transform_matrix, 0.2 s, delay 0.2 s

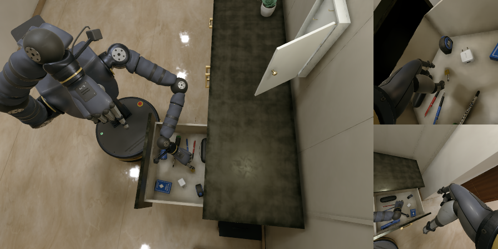R 479 67 762, 0 0 -100, 100 0 0, 72, tips 15 -12 123, 15 106 124, 6 43 74, -10 40 66, -22 39 60. L 593 163 72, 7 15 -99, -98 -19 -10, 22, tips 28 -38 124, 20 -108 123, 6 -41 69, -10 -38 61, -22 -38 56. Camera 820 109 1285, -31 16 -94, 64 76 -8
right matrix: 0.000 1.000 0.000 0.479 1.000 0.000 0.000 0.067 0.000 0.000 -1.000 0.762; gripper: 0.072; thumb: 0.015 -0.012 0.123; index: 0.015 0.106 0.124; middle: 0.006 0.043 0.074; ring: -0.010 0.040 0.066; little: -0.022 0.039 0.060
left matrix: 0.204 -0.976 0.069 0.593 -0.969 -0.192 0.152 0.163 -0.136 -0.098 -0.986 0.072; gripper: 0.022; thumb: 0.028 -0.038 0.124; index: 0.020 -0.108 0.123; middle: 0.006 -0.041 0.069; ring: -0.010 -0.038 0.061; little: -0.022 -0.038 0.056

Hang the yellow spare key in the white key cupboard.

right index: 0.016 0.106 0.124; ring: -0.010 0.040 0.067; little: -0.021 0.039 0.060
left matrix: 0.204 -0.976 0.069 0.593 -0.970 -0.192 0.152 0.163 -0.136 -0.098 -0.986 0.072; gripper: 0.070; thumb: 0.015 0.013 0.123; index: 0.015 -0.105 0.124; middle: 0.006 -0.044 0.075; ring: -0.010 -0.040 0.065; little: -0.021 -0.039 0.060
